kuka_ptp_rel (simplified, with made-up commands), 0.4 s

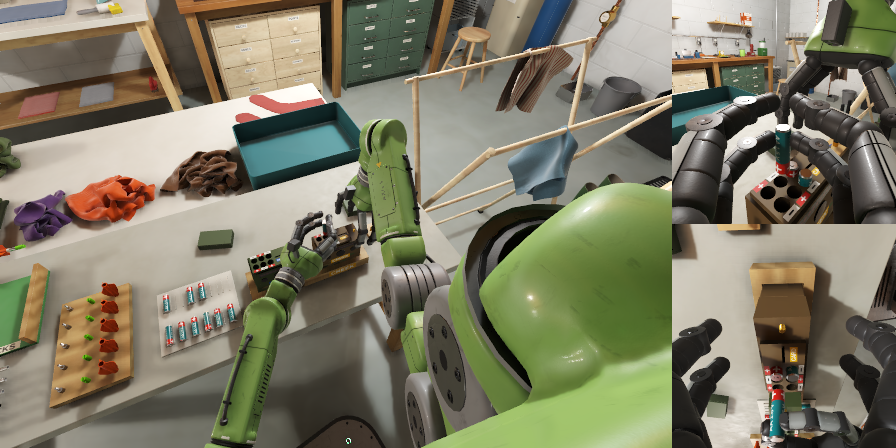R joints 27 -8 75 44 131 149 -74, 486 -349 994, 4 20 -98, -99 17 0, 100, tips 18 -58 147, 18 58 146, -18 58 146, -18 -58 146. L joints -42 4 7 83 96 -19 5, 503 -271 1040, 53 -84 6, -85 -53 0, 7, tips 18 11 147, 18 -11 146, -18 -13 147, -18 12 147. Torso joints 783. Base. Camera 96 -42 1624, 52 -34 -78, -54 -84 0

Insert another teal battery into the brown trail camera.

R: PTP_REL {A1 0.01, A2 0.00, A3 0.24, A4 -0.14, A5 -0.16, A6 0.18, A7 -0.14}
R: GRIP(100.2)
L: PTP_REL {A1 0.15, A2 0.20, A3 -0.04, A4 -0.17, A5 0.15, A6 -0.18, A7 -0.05}
L: GRIP(6.2)
L: SET_middle({middle_x 0.0, middle_y 2.1, middle_z -1.0})
L: SET_ring({ring_x 0.0, ring_y -1.3, ring_z -0.4})
